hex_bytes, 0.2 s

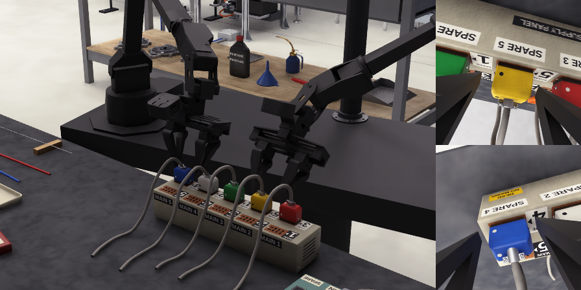R -61 588 1247, -15 97 -20, 78 -1 -62, 47. L 83 586 1144, -47 67 -57, 77 0 -64, 47. Camera 678, 0 40 92, 100 1 0

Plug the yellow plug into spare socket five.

89E8046FA8098057F94A48388186D87F59098264C2
